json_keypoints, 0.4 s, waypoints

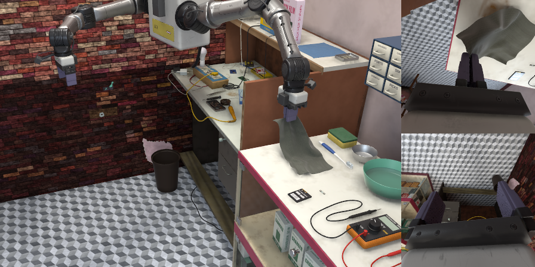R 601 92 1031, 0 0 -100, 0 -100 0, 94. L 76 857 1025, 0 0 -100, 10 99 0, 3. Base. Camera 1038 1730 1667, -49 -72 -49, -83 56 0
{"right": {"points": [601.2, 91.6, 1151.0, 601.2, 148.6, 1031.0, 601.2, 34.6, 1031.0]}, "left": {"points": [76.4, 856.5, 1145.1, 77.3, 868.0, 1025.2, 75.0, 845.6, 1025.1]}, "base": [0.0, 0.0, 0.000]}

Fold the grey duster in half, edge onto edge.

{"right": {"points": [601.2, 91.7, 1151.0, 601.2, 148.7, 1031.0, 601.1, 34.7, 1031.0]}, "left": {"points": [75.2, 846.8, 1159.1, 76.1, 856.8, 1039.1, 74.0, 836.2, 1039.1]}, "base": [0.2, -0.1, 0.000]}
